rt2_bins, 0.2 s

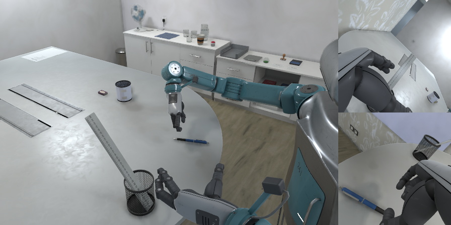R 507 -274 63, -26 5 -96, 17 99 0, 27, tips 16 18 107, 16 76 108, 6 43 74. L 479 187 269, 11 -99 -12, -99 -13 10, 96, tips 15 12 123, 21 -106 124, 4 -106 125. Camera 488 581 642, 7 -86 -51, -100 -7 -1

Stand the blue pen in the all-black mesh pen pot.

0 129 128 106 128 128 128 203 129 132 128 129 124 128 128 128 128 128 128 128 128 128 128 0 128 128 128 128 128 128 128 128 128
